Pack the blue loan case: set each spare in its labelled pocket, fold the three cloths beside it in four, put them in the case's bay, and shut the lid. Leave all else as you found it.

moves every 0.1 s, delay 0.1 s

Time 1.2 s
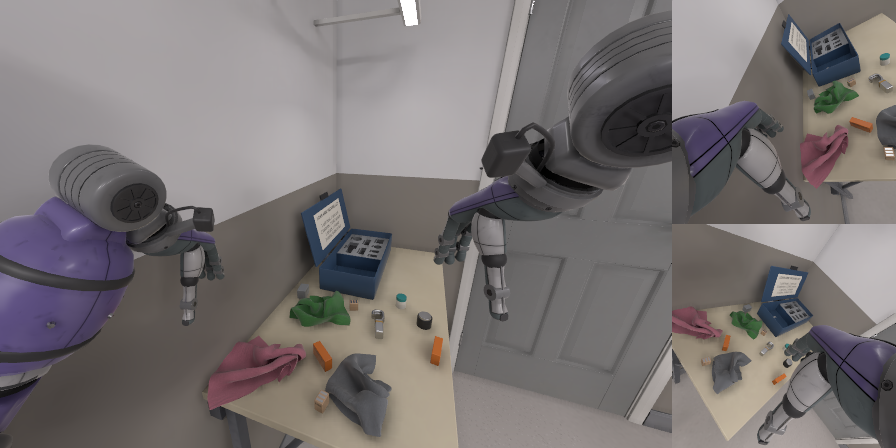C519 R542542320500600500490500599096t515488623i521606624m504606625r487607622e603485248 L447561339500600500510500401096t515512623i521394624m504394625r487393622e414567278 E495520

hold
E490508
E465527
E432552
E402575
E387587
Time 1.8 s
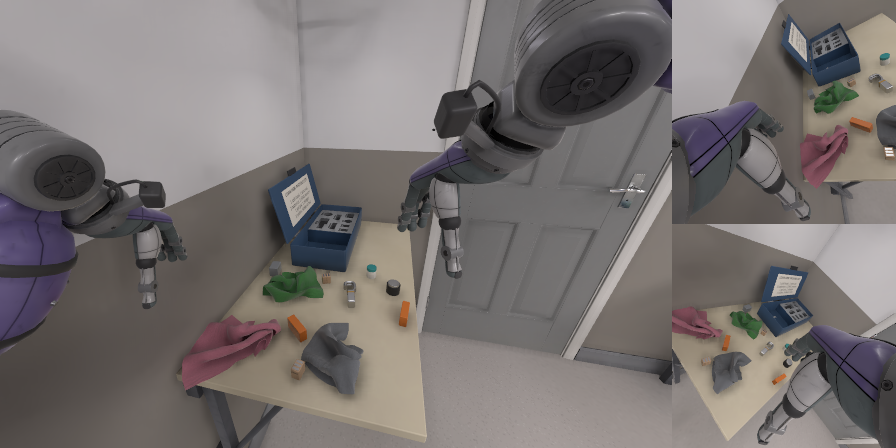C529 R520538327500600500468500595096t515488623i521606624m504606625r487607622e596482270 L423557324500600500532500405096t515512623i521394624m504394625r487393622e405564258 E482530

E390584
E414566
hold
hold
hold
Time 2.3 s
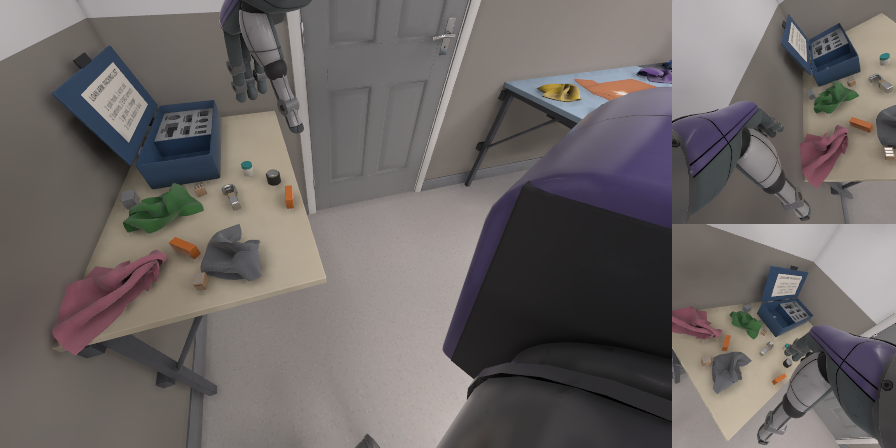C548 R478532329500600500432500573096t515488623i521606624m504606625r487607622e570475309 L391550287500600500568500427096t515512623i521394624m504394625r487393622e401557219 E458548

hold
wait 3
E503501
E523507
E554515
E588524
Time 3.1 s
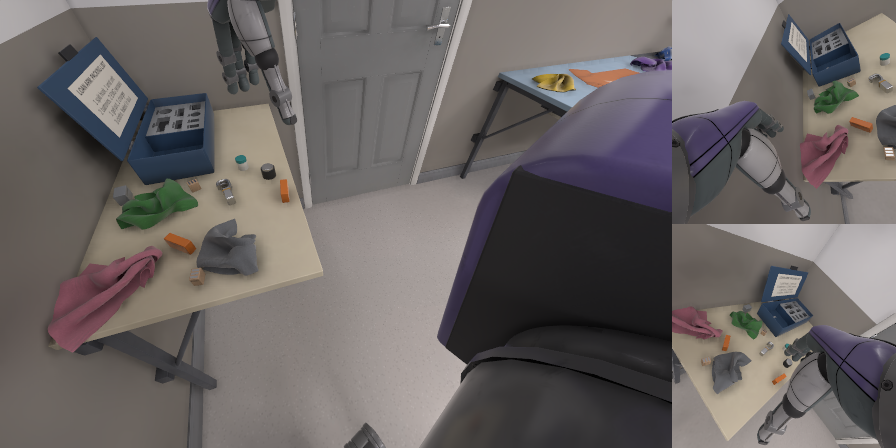C549 R482531330500600500435500576096t515488623i521606624m504606625r487607622e573475306 L393550291500600500565500424096t515512623i521394624m504394625r487393622e401557223 E460549

E613530
E623533
E615531
E588523
hold
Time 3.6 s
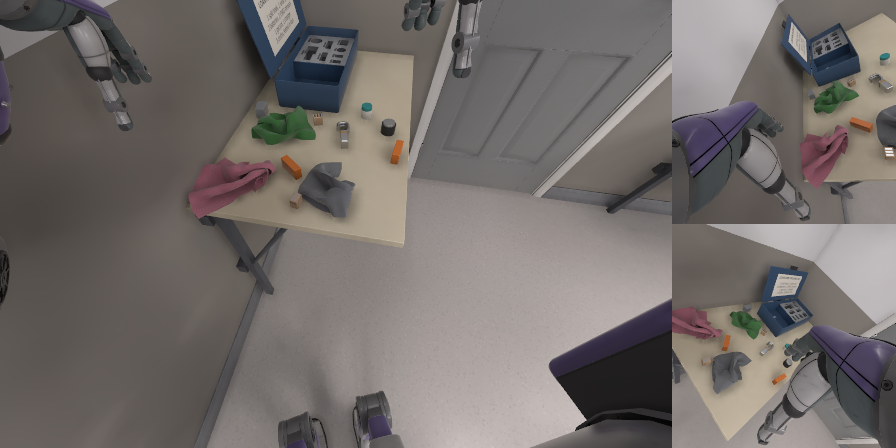C558 R538529328500600500486500599096t515488623i521606624m504606625r487607622e602472258 L443547343500600500514500401096t515512623i521394624m504394625r487393622e412554281 E493558

hold
hold
hold
hold
hold
hold
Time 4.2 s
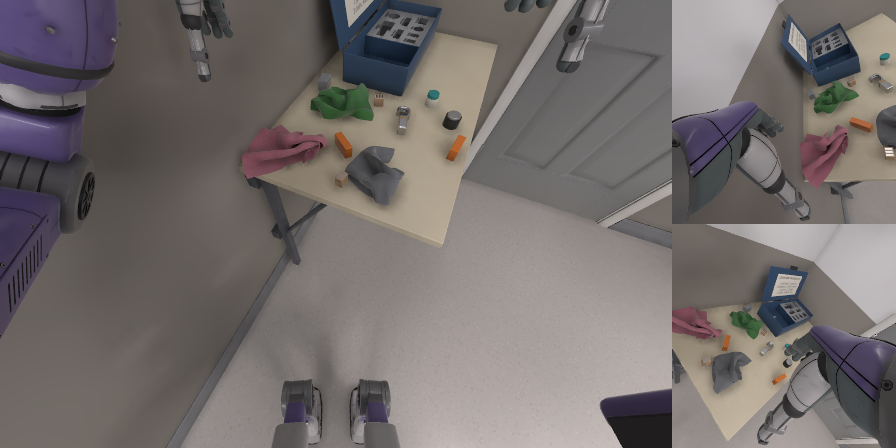C559 R550528323500600500499500600096t515488623i521606624m504606625r487607622e604471245 L457547350500600500501500400096t515512623i521394624m504394625r487393622e419553293 E500560

hold
B500498501
B500496503
B500494504
B500491506
B500489507
B499486509
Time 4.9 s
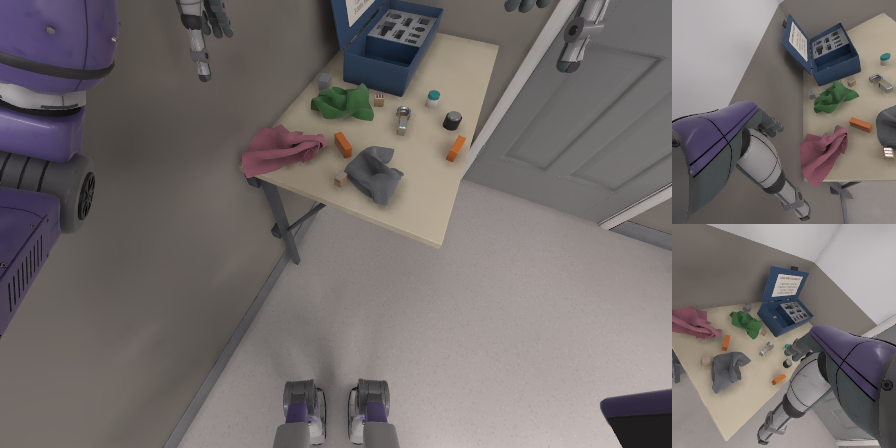C559 R550528323500600500499500600096t515488623i521606624m504606625r487607622e605471245 L457547350500600500501500400096t515512623i521394624m504394625r487393622e420553292 E500560

B499484510
B500482512
B500480513
B500477515
B500475516
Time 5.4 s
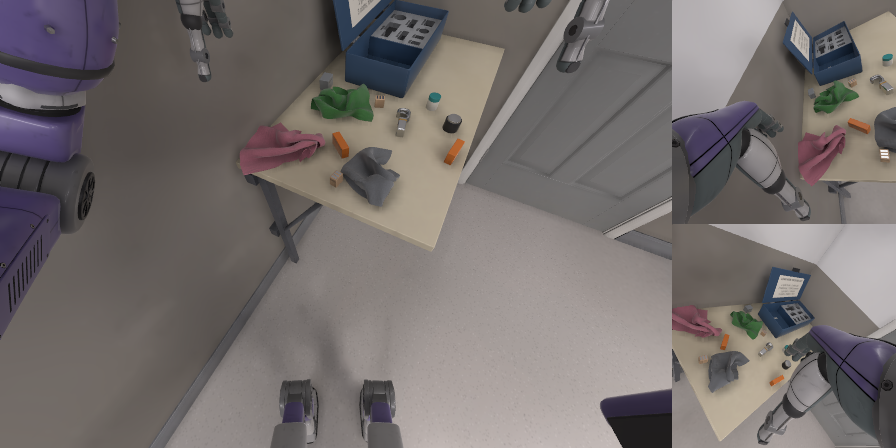C559 R550528323500600500499500600096t515488623i521606624m504606625r487607622e606471246 L457547350500600500501500400096t515512623i521394624m504394625r487393622e420553292 E500560

B499474517
B499472519
B500470520
B500468521
B500467521
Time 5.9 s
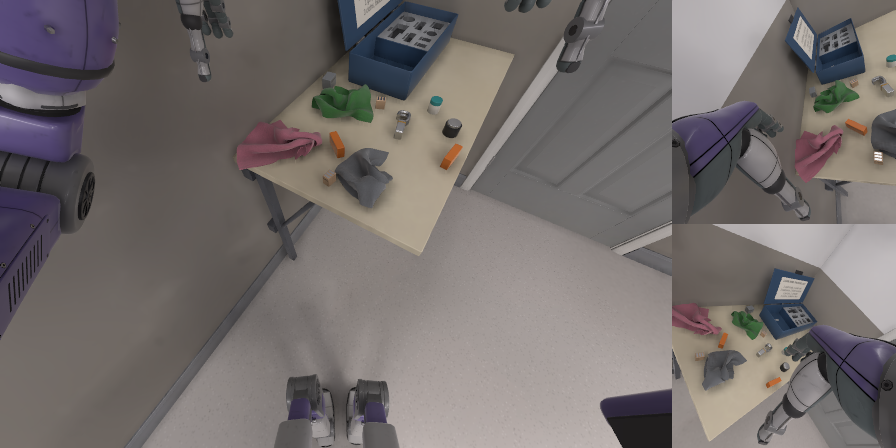C559 R550528323500600500499500600096t515488623i521606624m504606625r487607622e606471246 L457547350500600500501500400096t515512623i521394624m504394625r487393622e420553292 E500560

B500466522
B499465523
B499463525
B500461525
B500461526
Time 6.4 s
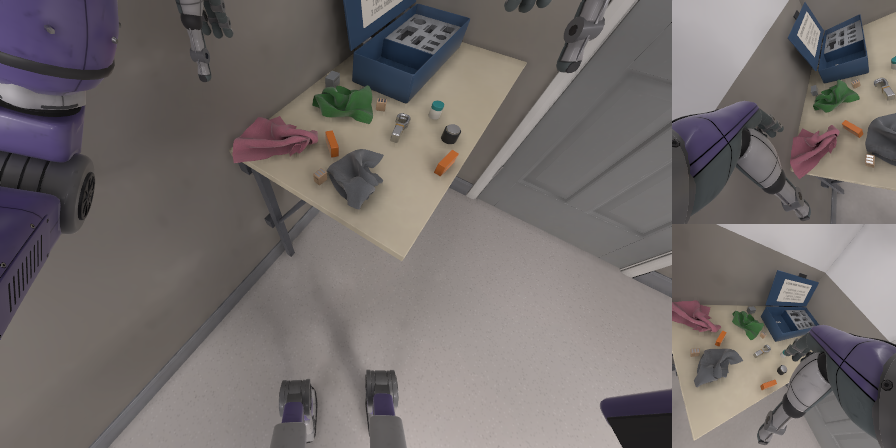C559 R550528323500600500499500600096t515488623i521606624m504606625r487607622e606471246 L457547350500600500501500400096t515512623i521394624m504394625r487393622e421553292 E500560

B500460526
B500460526
B500460526
B500459527
B500458528
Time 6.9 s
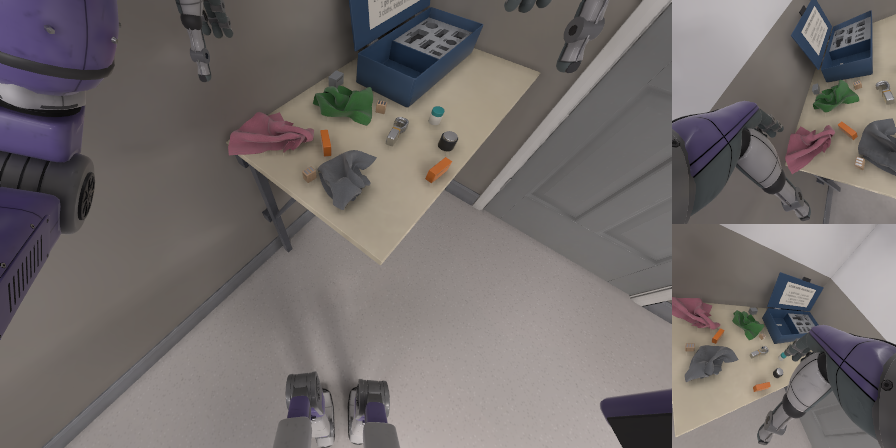C559 R550528323500600500499500600096t515488623i521606624m504606625r487607622e606471246 L457547350500600500501500400096t515512623i521394624m504394625r487393622e421553292 E500560

B499459527
B499459526
B500459526
B500460526
B500461526
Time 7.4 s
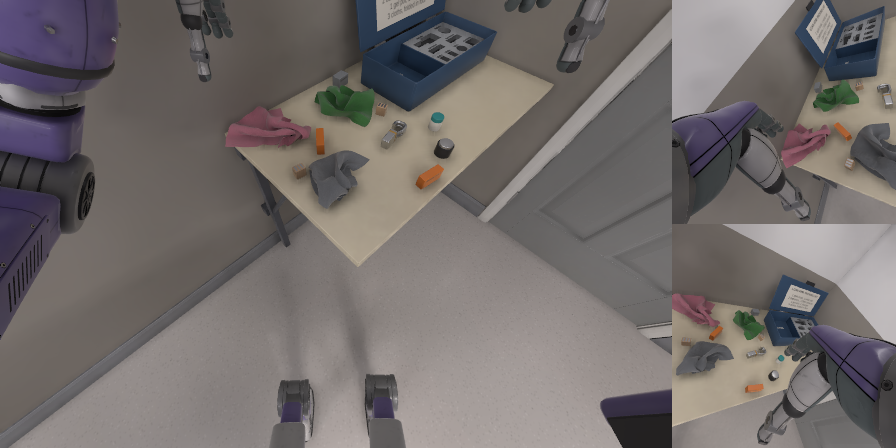C559 R550528323500600500499500600096t515488623i521606624m504606625r487607622e606471246 L457547350500600500501500400096t515512623i521394624m504394625r487393622e420553292 E500560

B500461526
B500462525
B500463525
B499464523
B499466522
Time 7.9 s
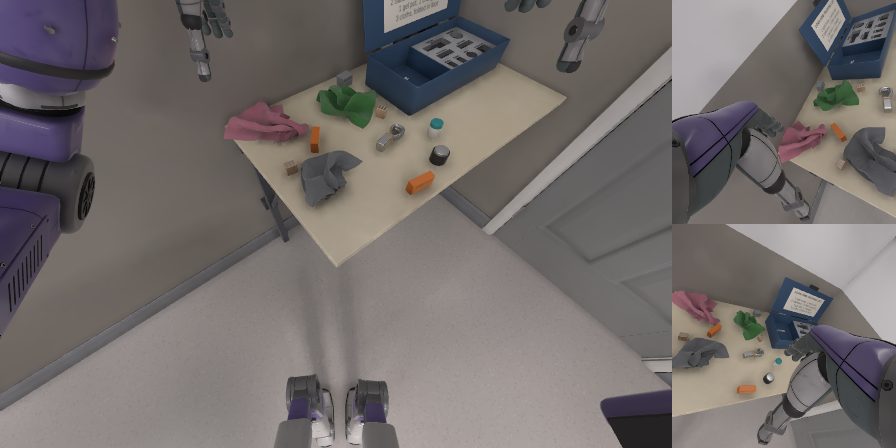C559 R550528323500600500499500600096t515488623i521606624m504606625r487607622e606471246 L457547350500600500501500400096t515512623i521394624m504394625r487393622e420553292 E500560

B500467522
B500469521
B500471519
B499472518
B499474517
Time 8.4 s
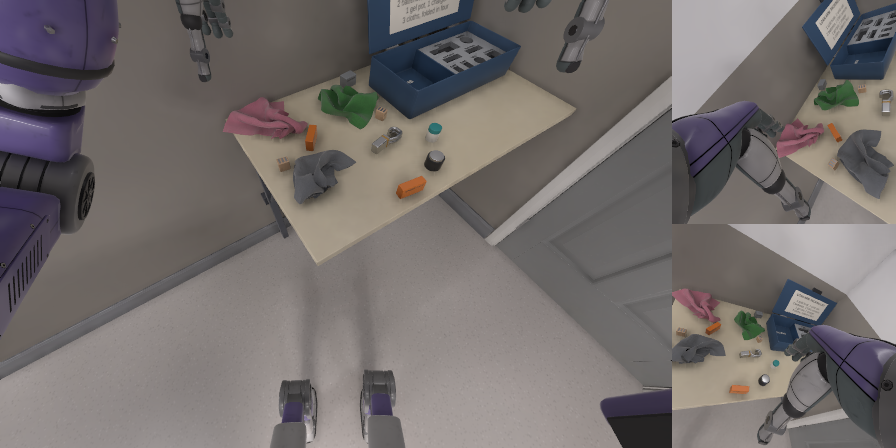C559 R550528323500600500499500600096t515488623i521606624m504606625r487607622e605471246 L457547350500600500501500400096t515512623i521394624m504394625r487393622e420553292 E500560

B500476516
B500478515
B500480513
B500482511
B500484510
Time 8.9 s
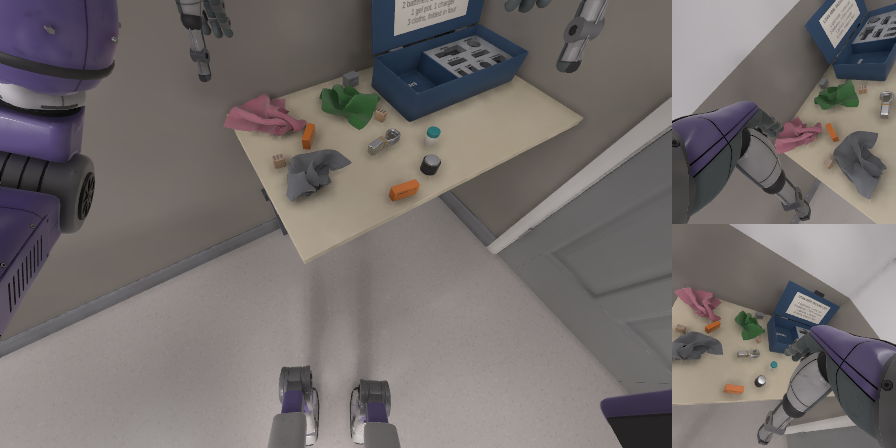C559 R550528323500600500499500600096t515488623i521606624m504606625r487607622e605471246 L457547350500600500501500400096t515512623i521394624m504394625r487393622e419553292 E500560

B499487509
B499489507
B500492505
B500494504
B500496503
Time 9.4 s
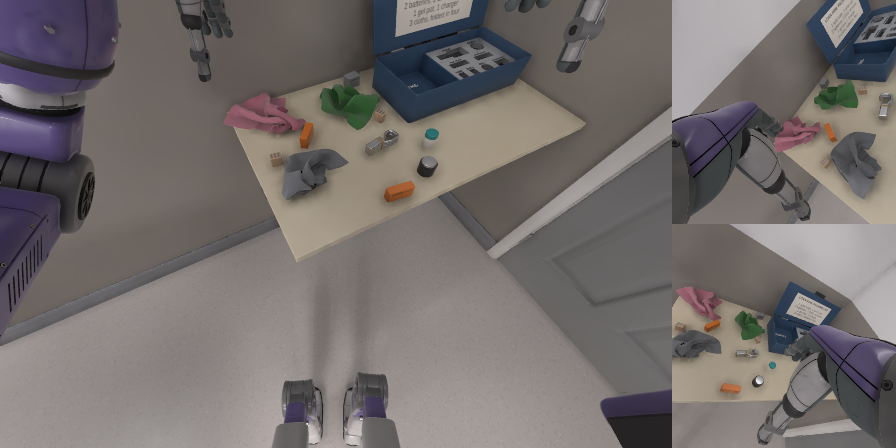C559 R550528323500600500499500600096t515488623i521606624m504606625r487607622e604471245 L457547350500600500501500400096t515512623i521394624m504394625r487393622e419553293 E500560

hold
B501498501
B502496502
B503492504
B505489506
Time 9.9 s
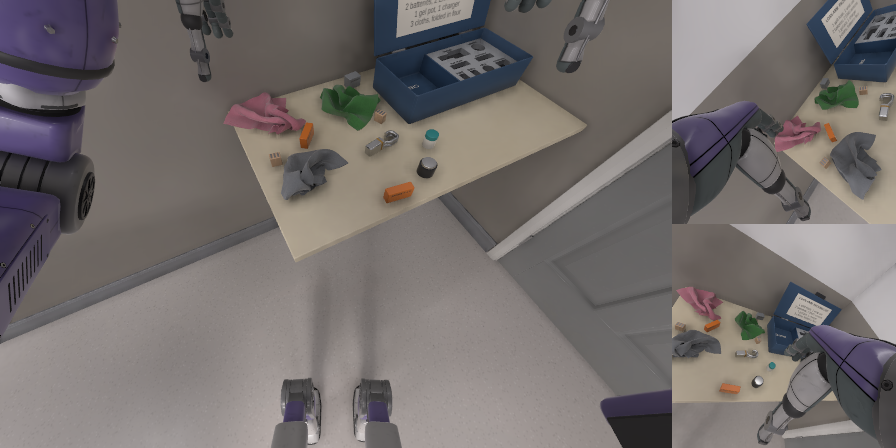C559 R550528323500600500499500600096t515488623i521606624m504606625r487607622e605471246 L457547350500600500501500400096t515512623i521394624m504394625r487393622e420553293 E500560

B506486508
B508484509
B509481510
B510478512
B511476513
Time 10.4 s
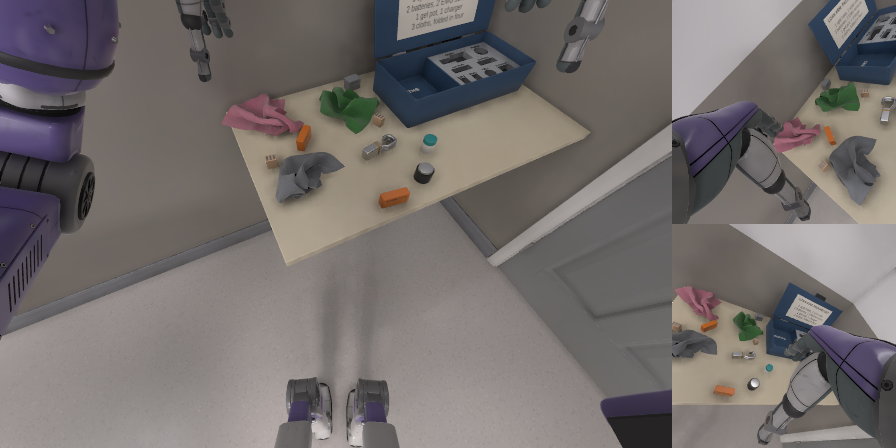C559 R550528323500600500499500600096t515488623i521606624m504606625r487607622e606471246 L457547350500600500501500400096t515512623i521394624m504394625r487393622e420553293 E500560

B512474515
B513472516
B514469517
B515467518
B516466518
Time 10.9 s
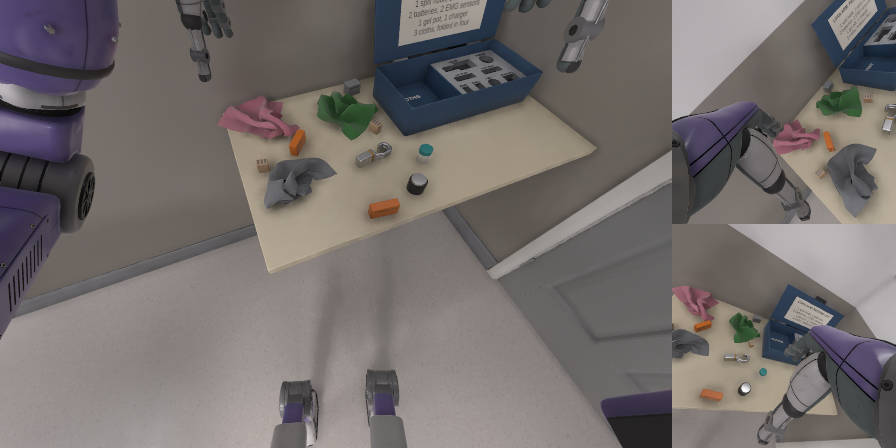C559 R550528323500600500499500600096t515488623i521606624m504606625r487607622e606471247 L457547350500600500501500400096t515512623i521394624m504394625r487393622e420553293 E500560

B517465519
B518464520
B518463521
B518461522
B518461522
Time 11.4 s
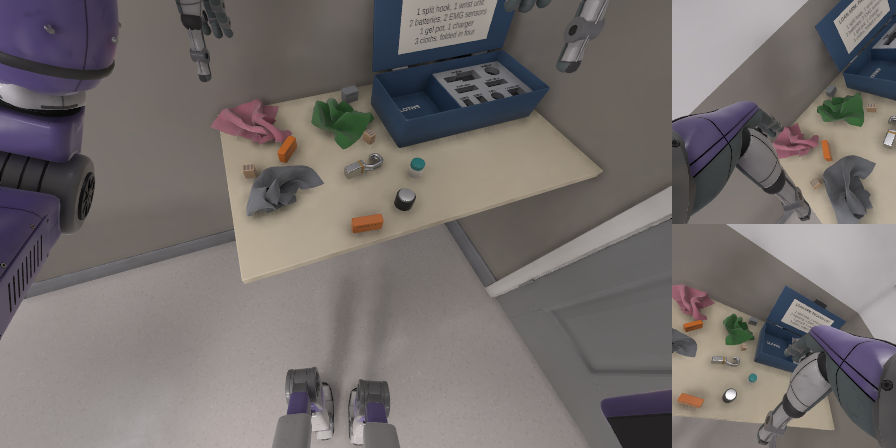C559 R550528323500600500499500600096t515488623i521606624m504606625r487607622e606471247 L457547350500600500501500400096t515512623i521394624m504394625r487393622e421553293 E500560

B519460522
B519460522
B519460522
B519460523
B519460522
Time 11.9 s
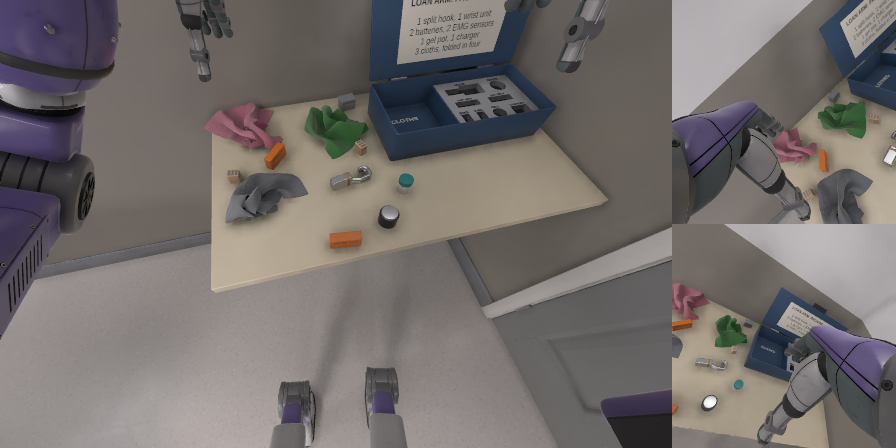C559 R550528323500600500499500600096t515488623i521606624m504606625r487607622e606471247 L457547350500600500501500400096t515512623i521394624m504394625r487393622e420553293 E500560

B518461521
B518461521
B518463521
B517464520
B516465519
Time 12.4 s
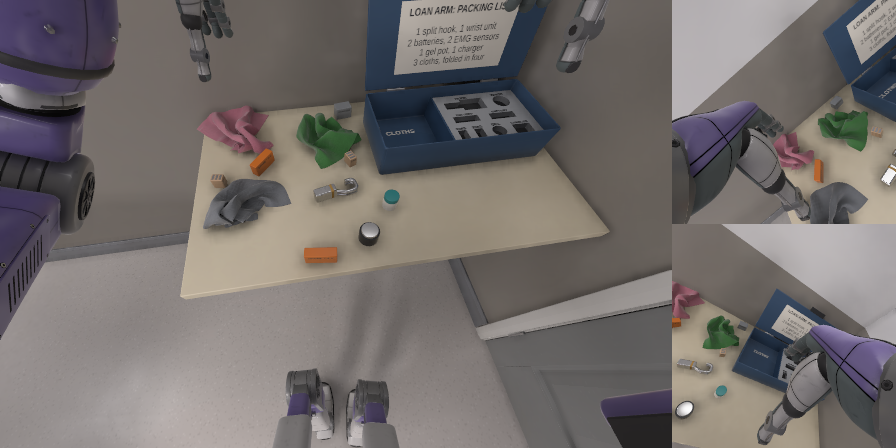C559 R550528323500600500499500600096t515488623i521606624m504606625r487607622e606471247 L457547350500600500501500400096t515512623i521394624m504394625r487393622e420553293 E500560

B515467518
B514470517
B513472516
B513474515
B511476513
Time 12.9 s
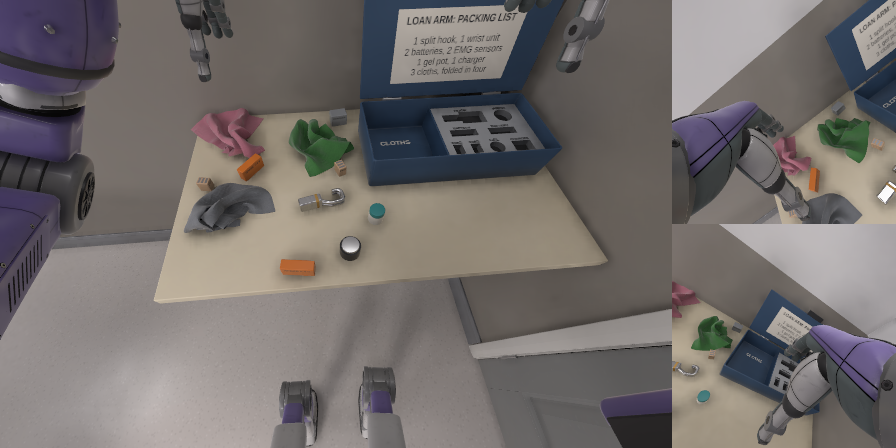C559 R550528323500600500499500600096t515488623i521606624m504606625r487607622e605471246 L457547350500600500501500400096t515512623i521394624m504394625r487393622e420553293 E500560

B510478512
B509480511
B508484509
B506487507
B505490506
